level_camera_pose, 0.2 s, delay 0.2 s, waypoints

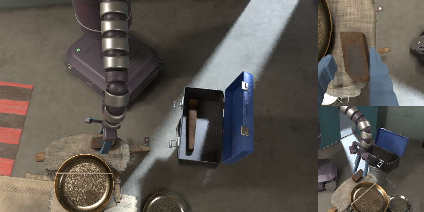R -249 1498 617, -29 95 12, -9 -15 98, 77. Camera 1938, 1 89 45, 100 -1 0
R438875404471595512491485598077

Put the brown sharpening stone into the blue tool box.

R437879405471595511491486599077
